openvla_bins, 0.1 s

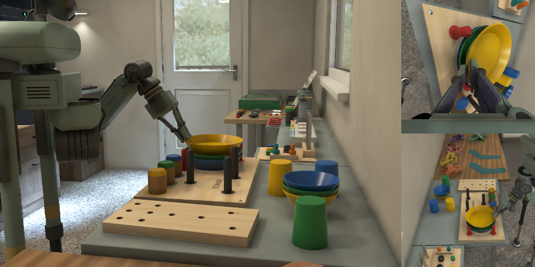R -52 8 1315, 57 82 3, 79 -55 -28, 6. Base. Camera 351, -1 -98 -18

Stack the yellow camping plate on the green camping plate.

128 132 129 127 128 127 1 128 128 128
